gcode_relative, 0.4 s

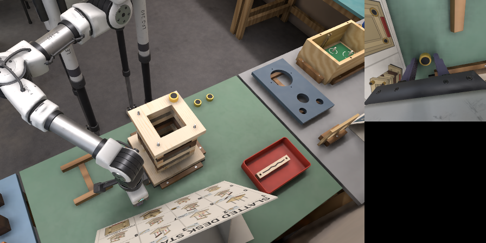R 697 -176 19, 0 1 -100, -100 1 0, 42. Base. Camera 980 -242 841, -45 34 -83, 53 84 6

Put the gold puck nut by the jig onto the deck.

G91 G1 X0.1 Y0.1 Z-1.4 A0.0 B0.0 C0.0 S2.3
